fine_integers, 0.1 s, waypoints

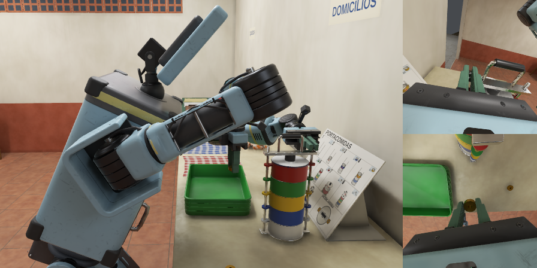R 355 6 227, 0 0 -100, 17 -99 0, 27. L 595 -16 296, 0 -100 -8, -100 0 0, 7. Base. Camera 189 -928 580, 7 97 -25, 100 -7 0
35465,619,22658,-31296,-2615,68,2674,59547,-1576,29562,12700,-12712,11664,715,0,0,0

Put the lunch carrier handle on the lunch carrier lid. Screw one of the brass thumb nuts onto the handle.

36394,-447,30658,-30295,-8483,71,1721,59543,-1523,29545,12773,-12732,11644,530,-30,0,-1
